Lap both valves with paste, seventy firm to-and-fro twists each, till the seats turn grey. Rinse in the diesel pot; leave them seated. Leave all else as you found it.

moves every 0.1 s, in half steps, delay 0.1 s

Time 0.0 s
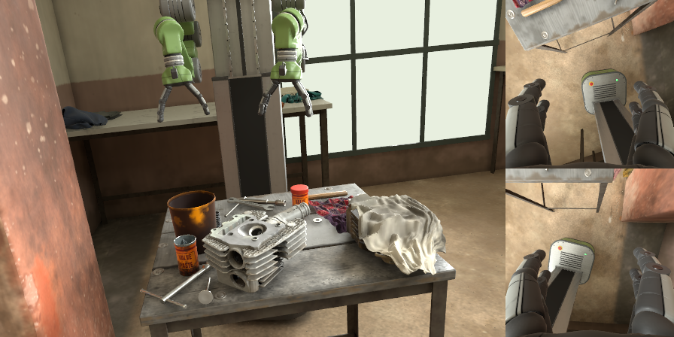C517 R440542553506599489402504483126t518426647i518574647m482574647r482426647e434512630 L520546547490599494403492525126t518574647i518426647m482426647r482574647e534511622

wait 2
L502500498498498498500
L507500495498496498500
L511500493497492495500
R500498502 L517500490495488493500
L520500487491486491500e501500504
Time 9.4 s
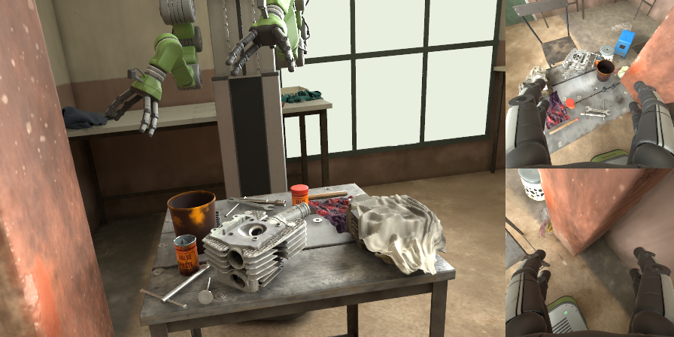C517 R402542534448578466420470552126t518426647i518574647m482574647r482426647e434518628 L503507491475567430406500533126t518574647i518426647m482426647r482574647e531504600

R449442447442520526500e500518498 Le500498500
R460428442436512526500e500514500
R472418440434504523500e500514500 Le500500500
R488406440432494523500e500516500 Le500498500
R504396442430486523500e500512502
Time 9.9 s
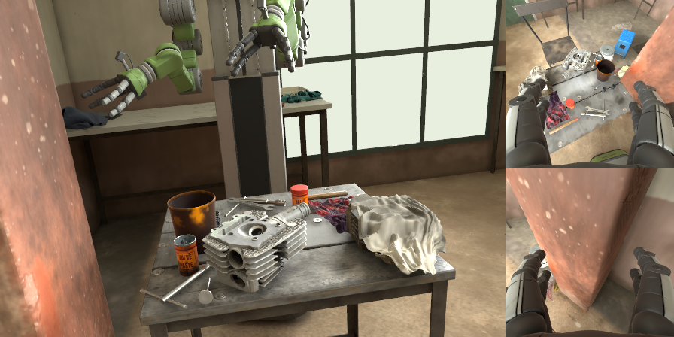C517 R389521515428534440435493575126t518426647i518574647m482574647r482426647e434522627 L503507491475567430406500533126t518574647i518426647m482426647r482574647e531504600

R524390445433476521500e500512500 Le500498500
R544384447437466520500e500512500
R565380454441458520500e501512494 Le500500500
R582382461445452519500e499510492
R599384467451446519500e500506486
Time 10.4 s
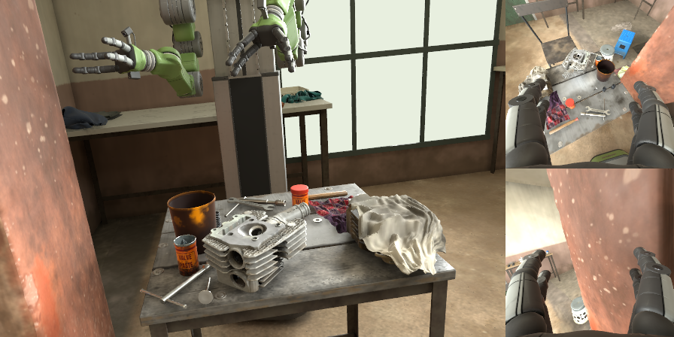C517 R400490500447480418416520550126t518426647i518574647m482574647r482426647e435525626 L503507491475567430406500533126t518574647i518426647m482426647r482574647e531504600

R615396473461442521500e499506480 Le500500498
R626408481469438522500e499504478
R629424487479438523500
R630446494491438525500
R625466499500440526500e498502467 Le500498500
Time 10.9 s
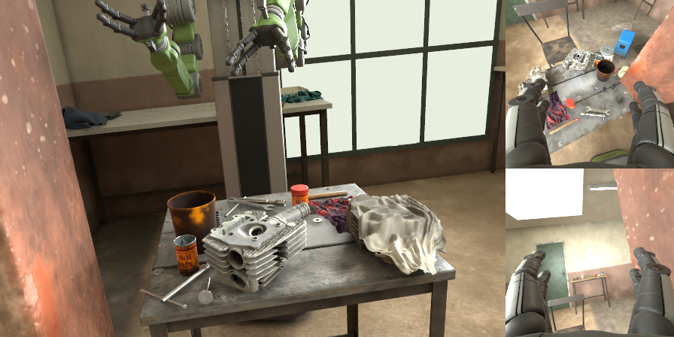C517 R430466494494451413401512499126t518426647i518574647m482574647r482426647e434526620 L503507491475567430406500533126t518574647i518426647m482426647r482574647e531504600

R615490502511444526500e498502467
R603514500521452525500e498500467
R587532500529460526500e498498469
R567546499535468527500e498498467 Le500500498
R547556498541476526500e498494469
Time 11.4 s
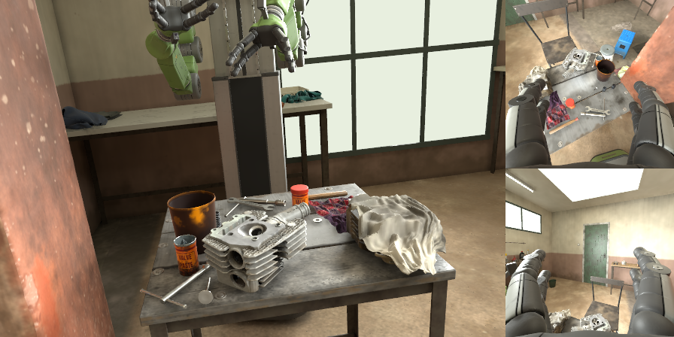C517 R463468493548471417413494452126t518426647i518574647m482574647r482426647e434526612 L503507491475567430406500533126t518574647i518426647m482426647r482574647e531505600

R529564498543484524500e498492471
R510566499545492522500e498494471
R494564499545500522500e498496471 Le500500498
R482562500544508520500e497492475
R469560502542512518500e499492478
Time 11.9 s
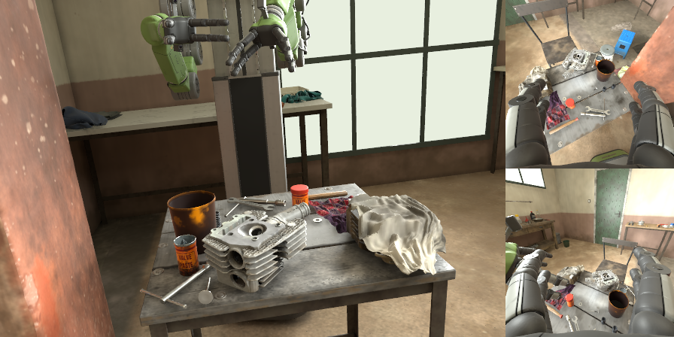C517 R467487492556515419418499443126t518426647i518574647m482574647r482426647e434525605 L503507491475567430406500533126t518574647i518426647m482426647r482574647e531505600

R461552505538516515500e499494476 Le500500498
R455546504534520515500e499492480
R451538505532524515500e499490480
R448532509528524514500e498492482
R450524511525524511500e498494484
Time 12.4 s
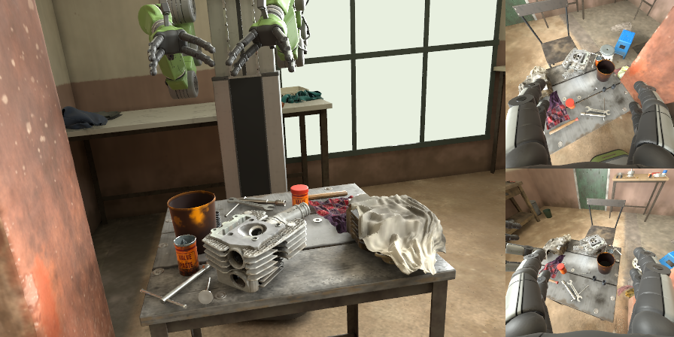C517 R456500493540546421410504457126t518426647i518574647m482574647r482426647e434523600 L503507491475567430406500533126t518574647i518426647m482426647r482574647e531504600

R454520510521524509500e500494486
R458516510517522508500e500498484 Le500498498
R462510511513518508500e500496488
R468508510511516506500e499494492
R475506509509514505500e499496492
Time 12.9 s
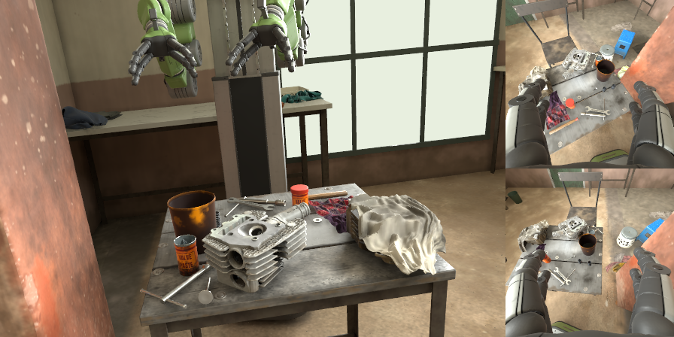C517 R442507495518564425402502479126t518426647i518574647m482574647r482426647e433522597 L503507490475567430406500533126t518574647i518426647m482426647r482574647e531504600

R483502508505510505500e501498494
R489500505504506503500e501498496
Re500498498
hold
hold
hold
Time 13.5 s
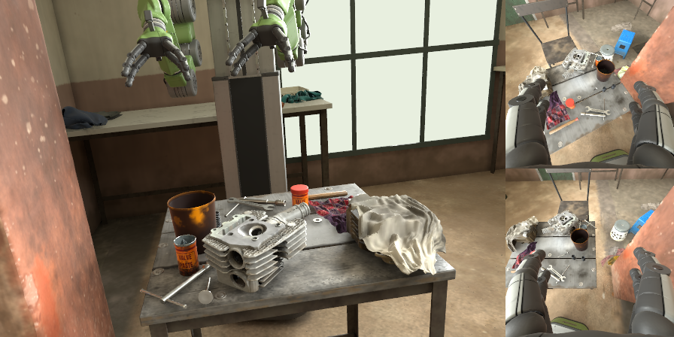C517 R438508496511567427401500485126t518426647i518574647m482574647r482426647e433521596 L503507491475567430406500533126t518574647i518426647m482426647r482574647e531504600

hold
R501498504
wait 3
R500498502 B504500503
B513499508
B525499515
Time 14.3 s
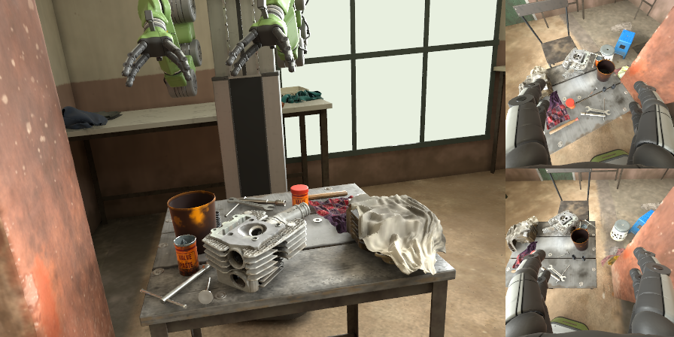C517 R439507497511567427401500485126t518426647i518574647m482574647r482426647e434521595 L503507491475567430406500533126t518574647i518426647m482426647r482574647e531504600

B535499521
B543498526
B548498529
R500500498 B552498531
B553499532
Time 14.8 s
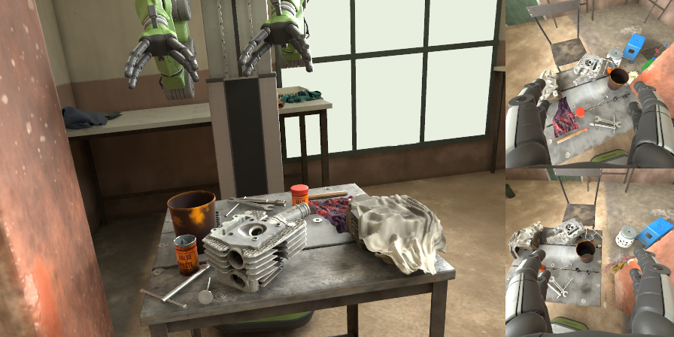C517 R447507476516567428402500478126t518426647i518574647m482574647r482426647e435521571 L512507475480567428403500526126t518574647i518426647m482426647r482574647e531504584

B551499532
B547499530
B541498525
L501496506500500500500 B533498520
L499496506 B523499514
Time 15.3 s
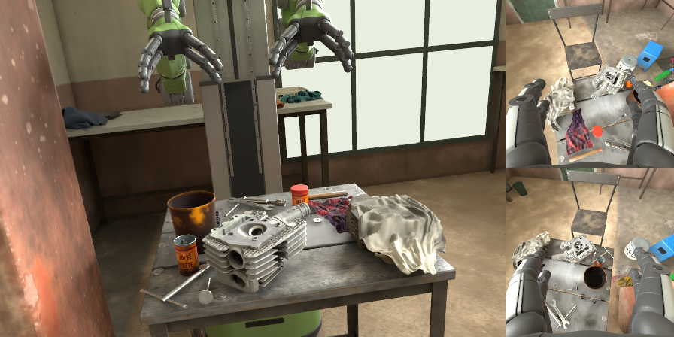C517 R465508443525567430406500466126t518426647i518574647m482574647r482426647e440521540 L529508450490567426401500514126t518574647i518426647m482426647r482574647e534504564

B512500508
hold
hold
hold
hold
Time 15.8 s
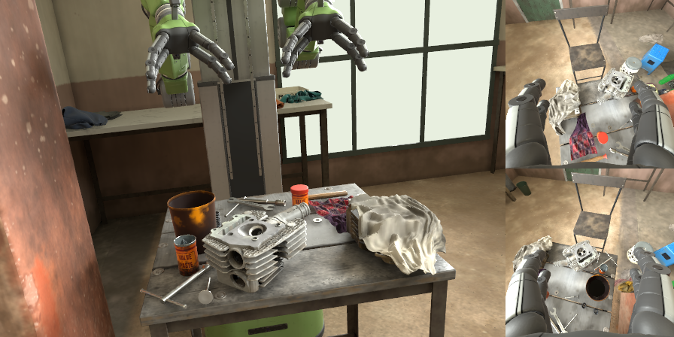C517 R469507437527567431407500463126t518426647i518574647m482574647r482426647e442521532 L534507446492567426401500511126t518574647i518426647m482426647r482574647e536504559

hold
hold
hold
hold
hold
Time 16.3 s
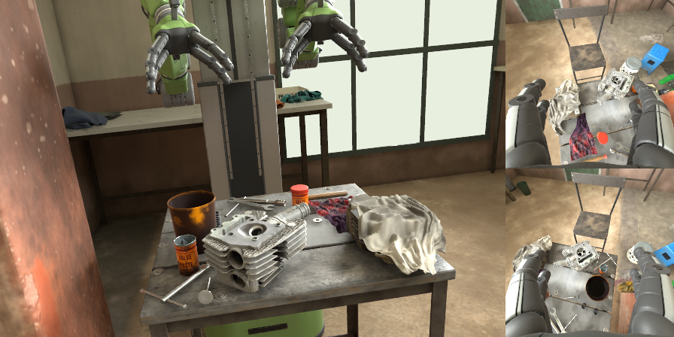C517 R469508436527567431407500463126t518426647i518574647m482574647r482426647e442521532 L534508445492567426401500511126t518574647i518426647m482426647r482574647e536504558

hold
R500502500 L500502500
R500514500e500514498 L500514500e500514498
R500528502e500528498 L500528502e500530498
R500538502e500540500 L500540502e500540500
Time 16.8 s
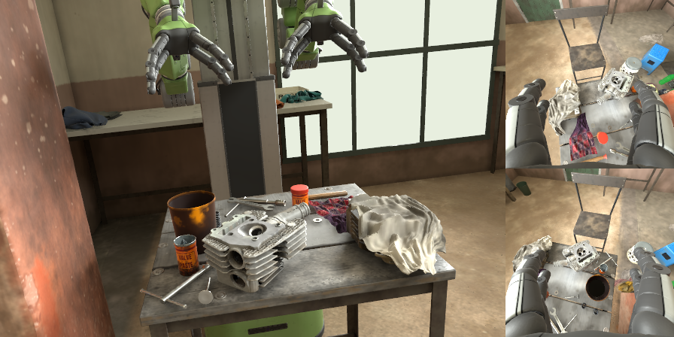C517 R469509437527567431407500463126t518426647i518574647m482574647r482426647e442522532 L534509445492567426401500511126t518574647i518426647m482426647r482574647e536505558

R500546502e499544504 L500546502e500544502
R500552502e499548506 L499552504e500546502
R500548502e500546502 L500546502e500546502
R500542502e500544498 L500540502e500544498
R500540502e500544498 L500542502e500544498
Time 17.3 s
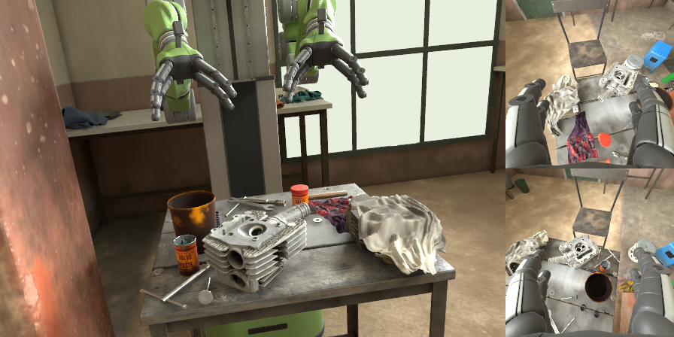C517 R469522437527567431407500463126t518426647i518574647m482574647r482426647e442534533 L534522445492567426401500511126t518574647i518426647m482426647r482574647e536517559

R500542502e500544498 L500542502e500544500
R500544502e500544500 L500544502e500544500
R500542502e500544500 L500542502e500544498
R500540502e500544498 L500540502e500544498
R500534502e501540494 L500534502e501540496
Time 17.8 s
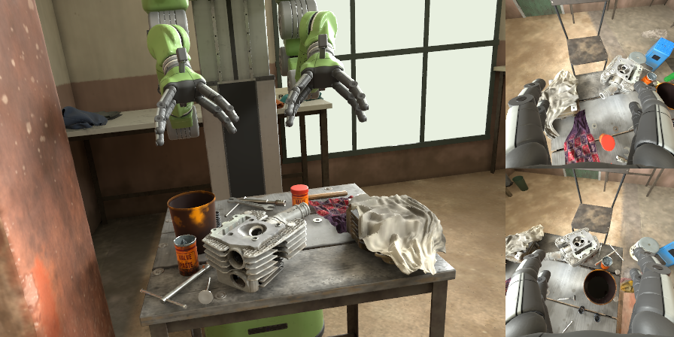C517 R469534436527567431407500463126t518426647i518574647m482574647r482426647e442546533 L534534445492567426401500511126t518574647i518426647m482426647r482574647e536529559

R500520502e501530492 L500522502e501530494
R500506502
hold
hold
hold
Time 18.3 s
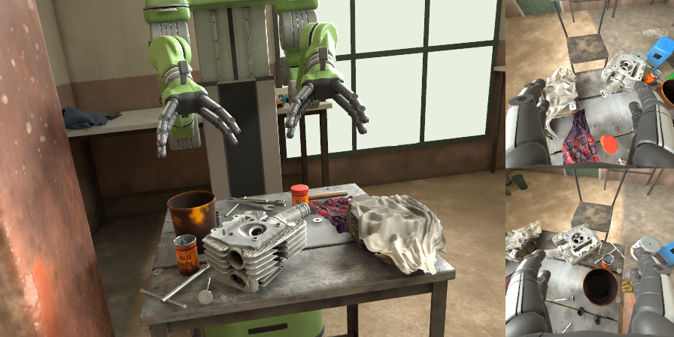C517 R469539436527567431407500463126t518426647i518574647m482574647r482426647e442552532 L534539445492567426401500511126t518574647i518426647m482426647r482574647e536535558

hold
R511506510501494504500t500503500i500497500m500497500r500503500 L520474505e504500486
R522512519505488507500t500509500i500491500m500491500r500509500 L543444508e510498469
R531516526507484509500t500512500i500488500m500488500r500512500e504498501 L565426509e519498450
R536518529507482511500t500511500i500489500m500489500r500511500e507494511 L583424511e530492444
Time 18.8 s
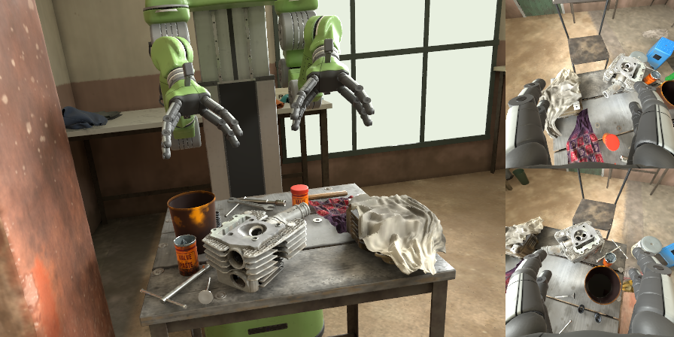C517 R471540438528568433408498460126t518428647i518572647m482572647r482428647e443553532 L537535446492567426401500511126t518574647i518426647m482426647r482574647e537535555

R540522530506480513500t500508500i500489500m500489500r500511500e509496509 L599436514
R540522532506480513500t500506500i500489500m500489500r500511500 L609458517
R538520531509480511500t500505500i500489500m500489500r500511500 L613494518
R538520531509480511500t500505500i500489500m500489500r500511500 L611524517
R538522529509480511500t500507500i500489500m500489500r500511500 L601554514
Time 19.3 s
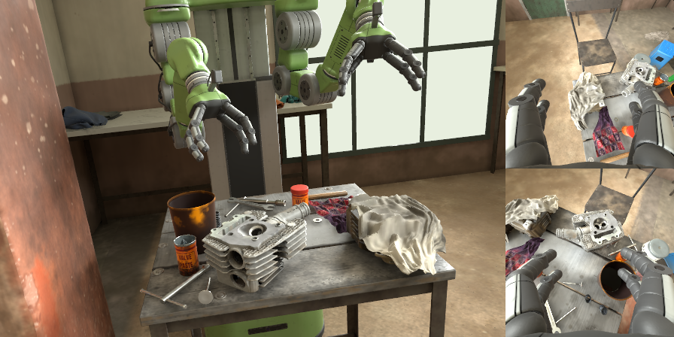C517 R481546446531575442417492445095t518443647i518554647m482554647r482446647e445552534 L562520449491567426401500512126t518574647i518426647m482426647r482574647e546531547

R538520529509480511500t500508500i500489500m500489500r500511500 L587572512
R536520529508480513500t500509500i500489500m500489500r500511500 L569574510
R536522531506480513500t500509500i500488500m500488500r500512500 L551560509
R538520531507480511500t500509500i500488500m500488500r500512500 L525536506
R538520531509480511500t500508500i500488500m500488500r500512500 L506510503
